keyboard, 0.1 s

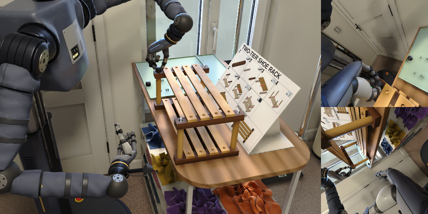R -128 677 890, -20 -56 80, 32 74 60, 96, tips 15 -12 123, 21 106 124, 4 106 125, -13 107 122, -28 104 102. L -12 594 1230, 1 100 0, 96 -1 -27, 17, tips 15 -31 125, 24 -63 126, 7 -63 126, -9 -40 66, -21 -39 60. Base. Camera 806, 0 55 84, 100 1 0

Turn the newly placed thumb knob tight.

L> s1 e12 x1
